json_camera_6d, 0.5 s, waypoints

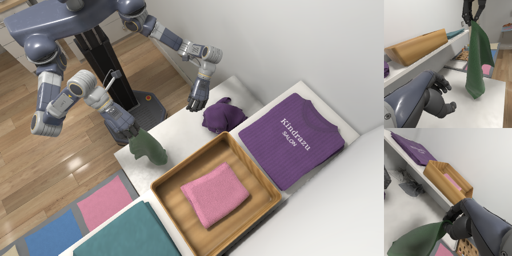R -217 5 869, 14 47 87, 76 51 -39, 0, tips 14 43 122, 22 56 125, 4 56 125, -13 51 122, -27 53 109. L -13 -110 1061, -38 49 78, 2 -84 54, 31, tips 15 -24 124, 21 -69 126, 4 -70 125, -13 -70 122, -27 -72 110. Base. Camera 1286, 0 -37 -93
{"right": {"position": [-0.217, 0.005, 0.869], "rotation": [0.631, -0.721, 0.286, 0.764, 0.513, -0.393], "gripper": 0.000, "thumb": [0.014, 0.043, 0.122], "index": [0.022, 0.056, 0.125], "middle": [0.004, 0.056, 0.125], "ring": [-0.013, 0.051, 0.122], "little": [-0.027, 0.053, 0.109]}, "left": {"position": [-0.013, -0.110, 1.061], "rotation": [-0.924, -0.225, -0.308, 0.024, -0.840, 0.542], "gripper": 0.031, "thumb": [0.015, -0.024, 0.124], "index": [0.021, -0.069, 0.126], "middle": [0.004, -0.070, 0.125], "ring": [-0.013, -0.070, 0.122], "little": [-0.027, -0.072, 0.110]}, "base": [0.000, 0.000, 0.000]}

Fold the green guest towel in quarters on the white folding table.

{"right": {"position": [-0.217, 0.005, 0.869], "rotation": [0.631, -0.721, 0.287, 0.764, 0.513, -0.392], "gripper": 0.000, "thumb": [0.017, 0.059, 0.116], "index": [0.020, 0.045, 0.121], "middle": [0.004, 0.051, 0.123], "ring": [-0.013, 0.052, 0.122], "little": [-0.027, 0.054, 0.109]}, "left": {"position": [-0.032, -0.126, 1.073], "rotation": [-0.824, -0.166, -0.542, -0.199, -0.811, 0.550], "gripper": 0.031, "thumb": [0.015, -0.024, 0.124], "index": [0.021, -0.069, 0.126], "middle": [0.004, -0.070, 0.125], "ring": [-0.013, -0.070, 0.122], "little": [-0.027, -0.073, 0.110]}, "base": [0.000, 0.000, 0.000]}
